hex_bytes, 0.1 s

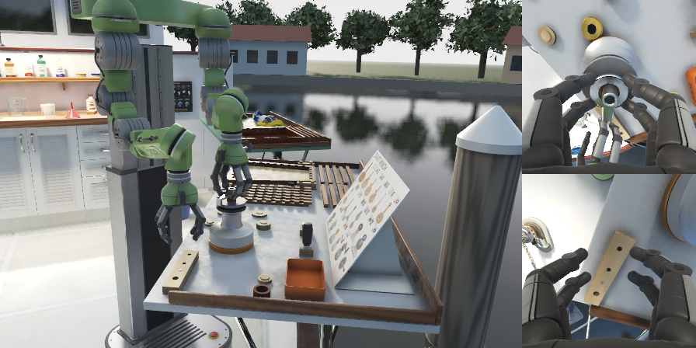R -202 464 1000, 0 100 0, 94 -1 33, 53, tips 18 -34 147, 18 34 147, -18 34 146, -18 -34 147. L -77 386 1124, 0 100 1, 79 0 -61, 32, tips 19 24 145, 18 -24 146, -18 -24 146, -18 25 146. Base. Camera 549, 1 28 96, 100 -2 0

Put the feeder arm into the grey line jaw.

800800800800800800946800800800800800800800800800800800800806807821800800800DBF800800800800800800800800800800800800800800800
